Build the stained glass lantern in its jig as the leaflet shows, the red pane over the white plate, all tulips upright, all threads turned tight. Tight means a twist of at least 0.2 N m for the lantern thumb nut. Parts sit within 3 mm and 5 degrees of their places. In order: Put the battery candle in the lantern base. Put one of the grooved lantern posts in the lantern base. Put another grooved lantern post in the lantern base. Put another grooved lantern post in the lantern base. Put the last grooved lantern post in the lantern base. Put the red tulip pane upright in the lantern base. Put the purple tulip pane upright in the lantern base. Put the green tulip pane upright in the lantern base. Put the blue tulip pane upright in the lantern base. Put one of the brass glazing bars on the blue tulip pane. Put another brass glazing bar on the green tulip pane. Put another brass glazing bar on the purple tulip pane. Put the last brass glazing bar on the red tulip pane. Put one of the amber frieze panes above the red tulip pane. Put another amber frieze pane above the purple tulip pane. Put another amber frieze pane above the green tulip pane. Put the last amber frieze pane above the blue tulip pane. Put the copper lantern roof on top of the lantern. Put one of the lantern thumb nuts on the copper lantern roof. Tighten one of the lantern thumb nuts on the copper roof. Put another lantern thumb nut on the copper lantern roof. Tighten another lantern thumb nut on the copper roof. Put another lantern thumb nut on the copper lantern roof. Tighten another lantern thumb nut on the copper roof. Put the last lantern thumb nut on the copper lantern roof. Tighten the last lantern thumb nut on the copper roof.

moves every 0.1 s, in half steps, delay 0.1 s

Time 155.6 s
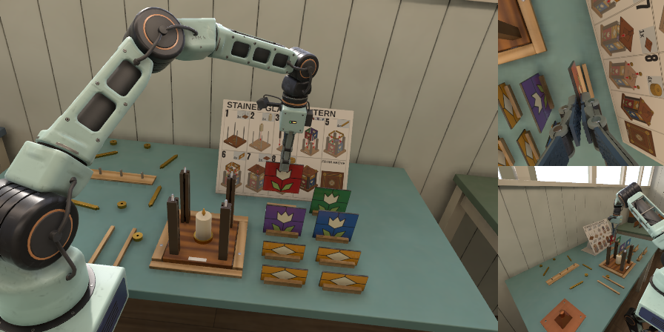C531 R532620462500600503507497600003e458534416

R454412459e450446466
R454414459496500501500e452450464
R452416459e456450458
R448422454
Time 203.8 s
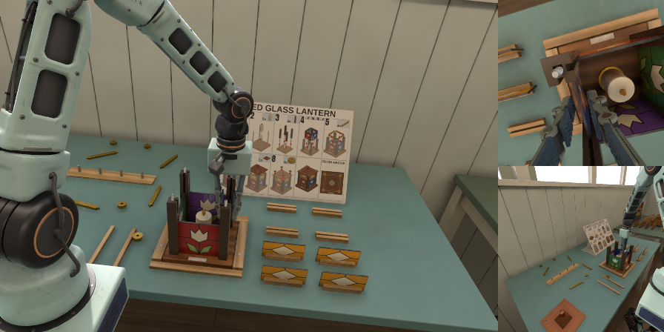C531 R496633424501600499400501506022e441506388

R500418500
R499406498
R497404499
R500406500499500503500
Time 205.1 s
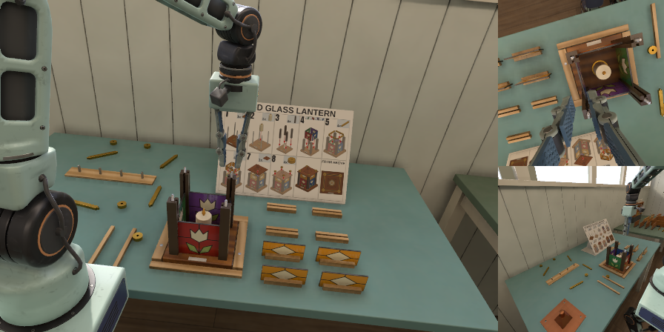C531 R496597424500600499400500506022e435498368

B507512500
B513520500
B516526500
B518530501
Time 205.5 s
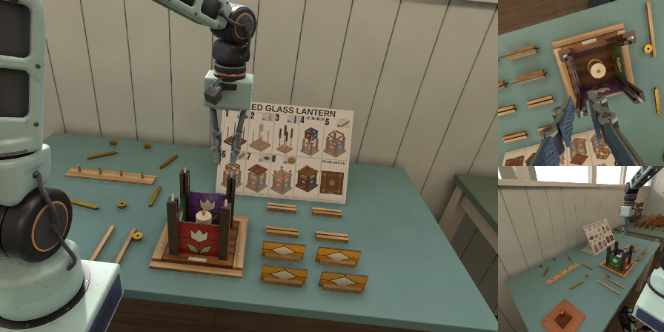C531 R492597427500600499400500506022e430498371

B517529501
B516526500
B512520500
B507512500
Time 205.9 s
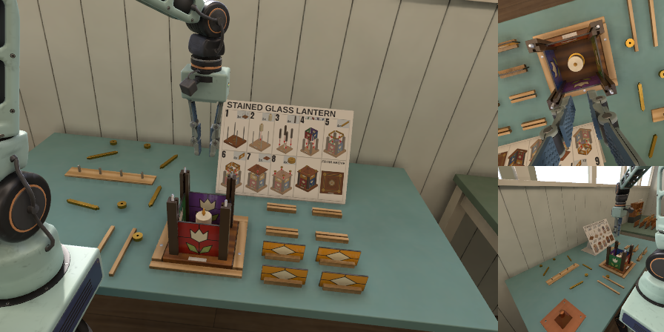C531 R479597436500600499400500506022e418498380

hold
hold
R499506509500500500520 B500500500
R490512520500502500500
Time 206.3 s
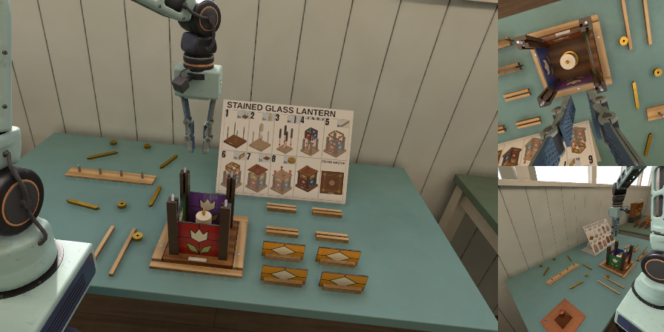C531 R476597438500600499400500506022e415498382

R480522541500504500500
R477532555500508500500
R470542574500510500500
R464548584502510499500
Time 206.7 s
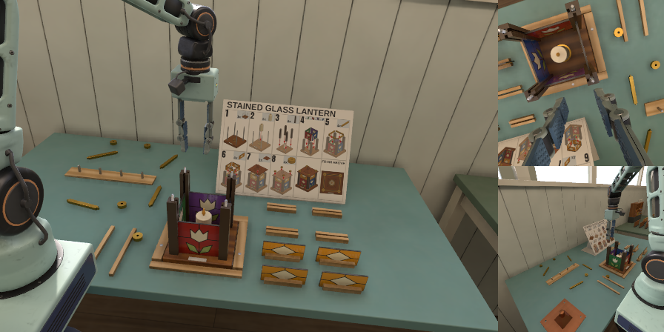C531 R473602446500600499400500509042e415500388

R463552589502508499500
R461552590502510499500
R460554592502510499500
R460552592502510499500
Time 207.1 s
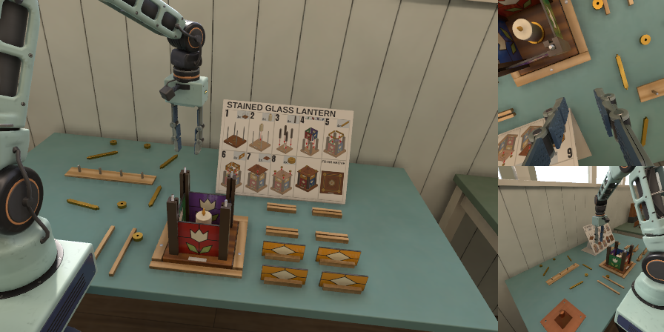C531 R465613465500600499401500517042e415506403

R464550591503510501500
R460552592503510501500
R460554592502510499500
R461552590502510499500
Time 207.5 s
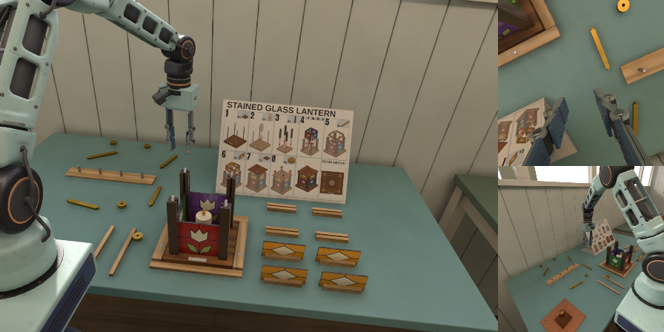C531 R456624485500600499403500524042e413516419

R462550591502510499500
R464550591504510499500e485568560
R461552590504510501500e486574558
R462550587504510501500
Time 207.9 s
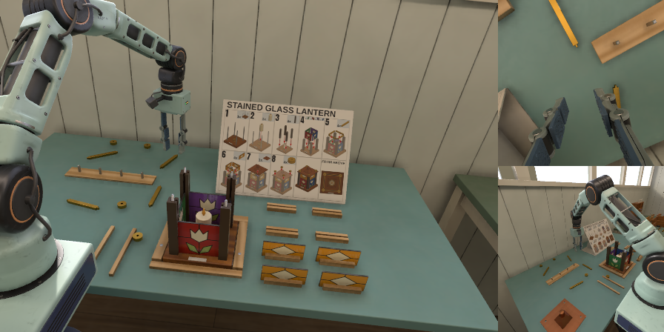C531 R447636505500600498405501532042e411531434

R469542576502510499500
R475536563502508499500
R483524544
R490514527504502501500
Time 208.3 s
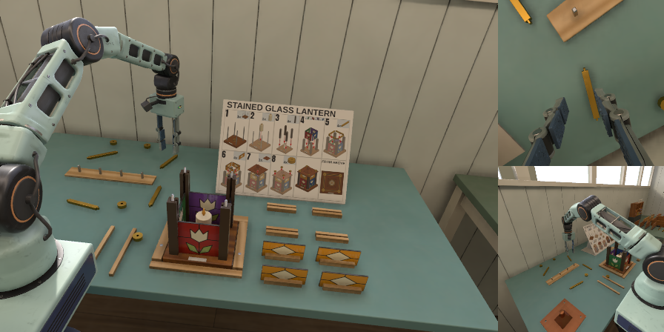C531 R440646522500600499408501539042e410548445

R496506514503502501500
hold
hold
hold
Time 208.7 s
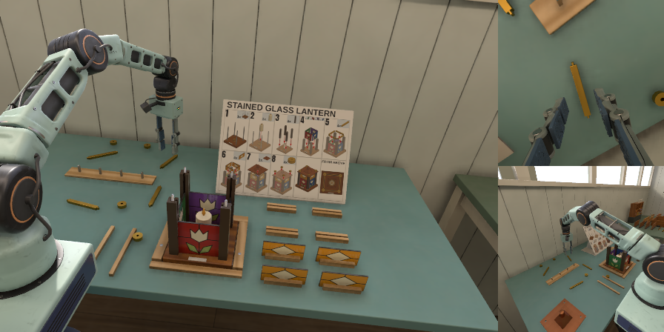C531 R439648525500600500408500540042e411552446

hold
hold
R500506500
R500516500
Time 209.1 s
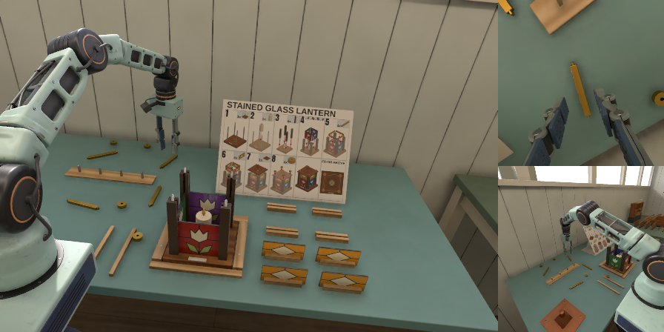C531 R439648525500600500408500540042e411552446

R500530500
R500536500
R500538500
R500534500
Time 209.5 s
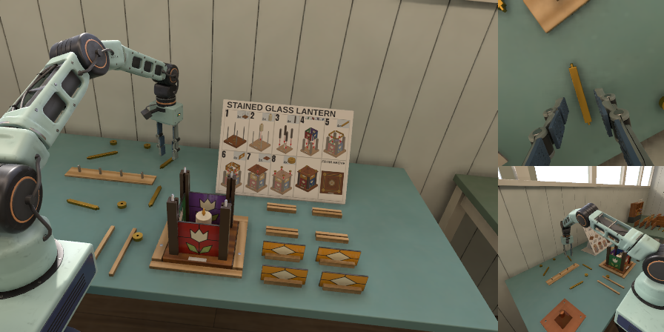C531 R439655525500600500408500540042e411554447

R500526500
R499516498
hold
hold
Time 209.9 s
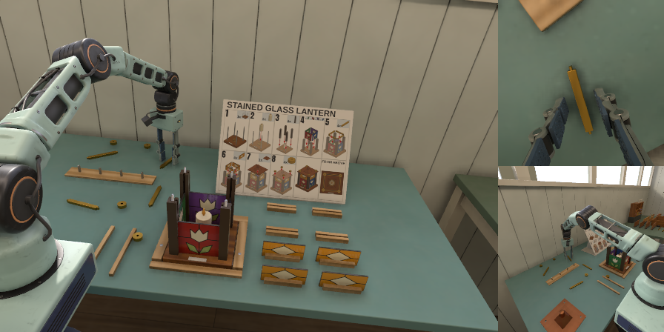C531 R439660525500600500408500540042e411557448

hold
R500500500500500500460
R500500500500500500460
R500500500500500500460
R500500500500500500464
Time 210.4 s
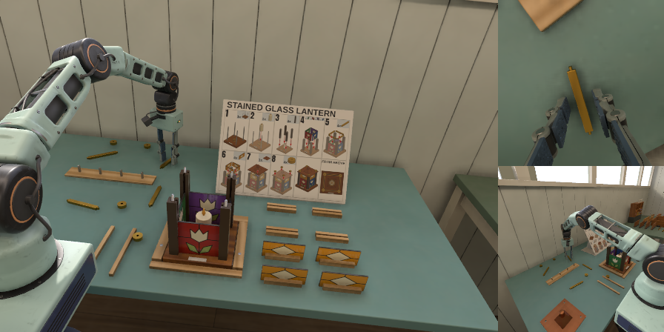C531 R438660525500600500408500540031e411557448

hold
hold
hold
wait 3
R502492499
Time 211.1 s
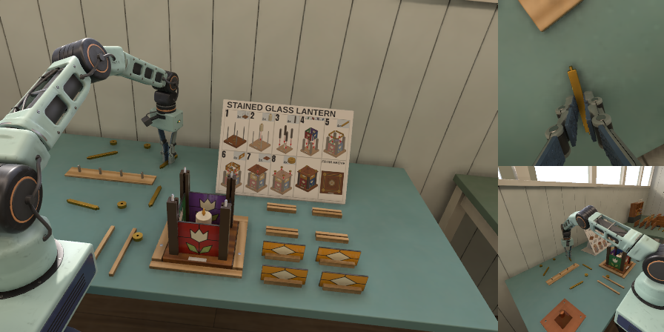C531 R438660525500600500408500540011e411557448

R503482497
R506466487
R509454476499498498500
R515440459500494500500
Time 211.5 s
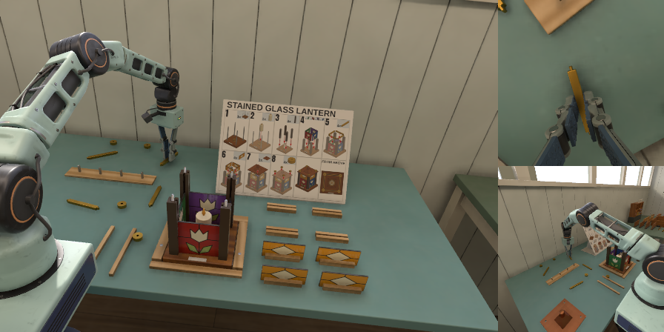C531 R440654523500600500408500540011e411554447

R521436444498494501500
R527434431498494501500
R529438424498492501500
R530438420498492501500
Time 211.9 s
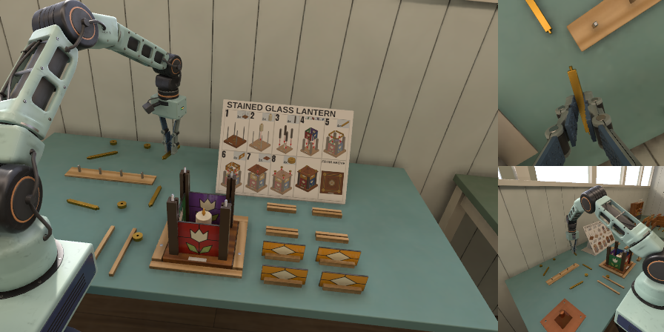C531 R444641510500600501406500535011e410537438

R530438422498492501500
R532438421497492499500e499438443
R533436419498492501500e501442441
R531436419498490501500
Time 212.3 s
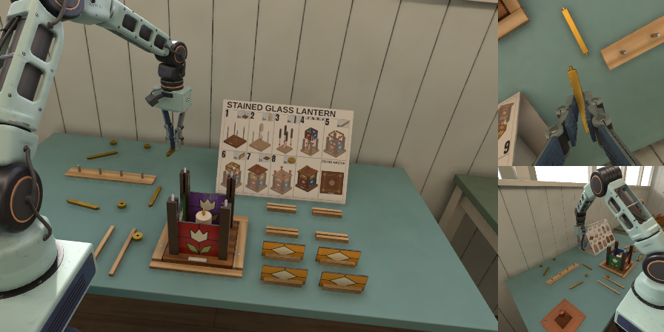C531 R451627493500600501404500529011e411521425

R532438421498492501500
R532436421498492501500
R533436419498492501500
R533444417497492499500
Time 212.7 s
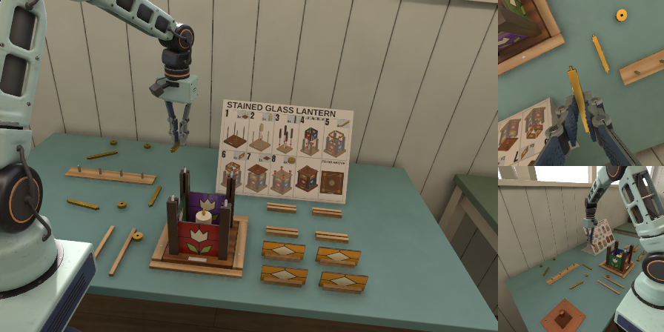C531 R458613476499600501403499522011e412509410

R532454415497492499500
R535466412498490501500
R539480410498490501500
R538492409498490501500
